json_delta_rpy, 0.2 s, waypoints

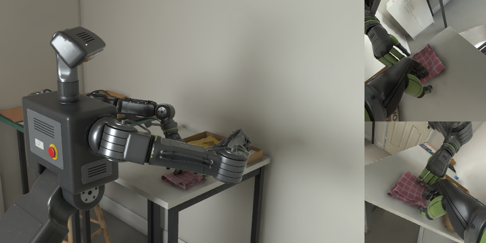R 488 -125 31, -9 22 -97, 1 98 22, 30, tips 15 24 125, 21 70 126, 4 68 125, -12 69 121, -28 70 110. L 451 -8 23, -8 14 -99, -1 99 14, 30, tips 15 -25 125, 21 -70 126, 4 -69 126, -12 -70 121, -27 -72 109. Base. Camera -680 -1190 753, 67 67 -31, 71 -70 2

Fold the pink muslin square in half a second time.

{"right": {"position": {"x": -2.8, "y": 0.0, "z": 0.0}, "rotation": {"roll": -5.2, "pitch": 0.4, "yaw": 0.5}, "grip": 0.34, "thumb": {"thumb_x": -0.1, "thumb_y": -0.2, "thumb_z": 0.4}, "index": {"index_x": 0.3, "index_y": 0.3, "index_z": -0.6}, "middle": {"middle_x": -0.5, "middle_y": 2.6, "middle_z": 0.0}, "ring": {"ring_x": -0.5, "ring_y": -0.2, "ring_z": 0.6}, "little": {"little_x": 0.8, "little_y": 2.0, "little_z": -0.7}}, "left": {"position": {"x": 0.3, "y": -0.1, "z": 0.0}, "rotation": {"roll": -0.1, "pitch": -0.3, "yaw": 0.1}, "thumb": {"thumb_x": -0.1, "thumb_y": 0.1, "thumb_z": 0.0}, "index": {"index_x": -0.5, "index_y": 0.8, "index_z": 0.1}, "middle": {"middle_x": 0.0, "middle_y": -0.2, "middle_z": 0.1}, "ring": {"ring_x": 0.0, "ring_y": -0.1, "ring_z": 0.0}, "little": {"little_x": -0.1, "little_y": 0.0, "little_z": 0.0}}, "base": {"forward": -0.2, "left": 0.1, "turn_left": 0.0}}
